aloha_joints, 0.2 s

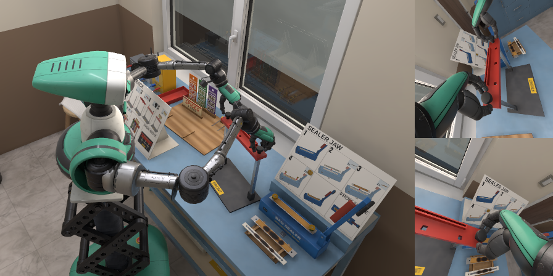R joints 92 22 -78 79 58 -77 50, 618 -29 324, 0 -1 -100, 99 11 0, 31, tips 13 22 124, 23 70 125, 6 67 124, -10 42 56, -22 42 51. L joints 80 59 -62 99 87 -70 -4, 536 206 324, -1 0 -100, -74 67 1, 32, tips 16 -22 125, 24 -69 125, 7 -70 126, -10 -43 56, -22 -42 51. Torso joints 296. Base. Camera 202 -1042 1317, 14 73 -66, 99 -15 4
[1.388, 1.027, -1.087, 1.733, 1.527, -1.214, -0.072, 0.33, 0.016, -0.022, 0.125, 0.024, -0.069, 0.125, 0.007, -0.070, 0.126, -0.010, -0.043, 0.056, -0.022, -0.042, 0.051, 1.611, 0.390, -1.359, 1.379, 1.005, -1.345, 0.879, 0.32, 0.013, 0.022, 0.124, 0.023, 0.070, 0.125, 0.006, 0.067, 0.124, -0.010, 0.042, 0.056, -0.022, 0.042, 0.051, 0.296, 0.000, 0.000, 0.000]

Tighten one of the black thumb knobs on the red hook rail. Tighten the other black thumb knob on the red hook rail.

[1.442, 1.038, -1.167, 1.886, 1.193, -1.283, 0.597, 0.34, 0.016, -0.022, 0.125, 0.024, -0.070, 0.125, 0.007, -0.070, 0.126, -0.010, -0.042, 0.060, -0.022, -0.041, 0.054, 1.561, 0.447, -1.278, 1.316, 1.275, -1.168, 0.251, 0.34, 0.013, 0.022, 0.124, 0.023, 0.071, 0.125, 0.006, 0.070, 0.124, -0.010, 0.041, 0.058, -0.021, 0.041, 0.052, 0.296, 0.000, 0.000, 0.000]
